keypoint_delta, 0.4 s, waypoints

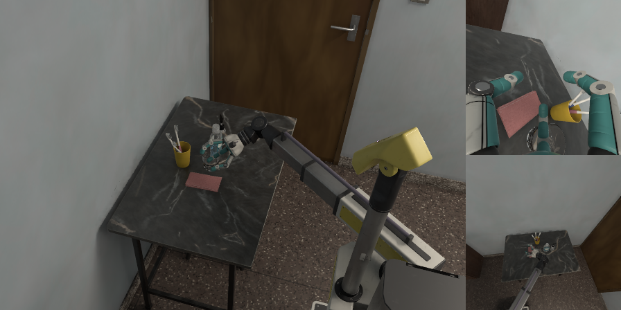R -60 1361 1364, -84 43 -34, -44 -17 88, 74, tips 0 -45 146, 39 23 147, -39 22 146. Camera 1533, 2 70 72, 100 -3 0

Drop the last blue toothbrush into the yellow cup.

done
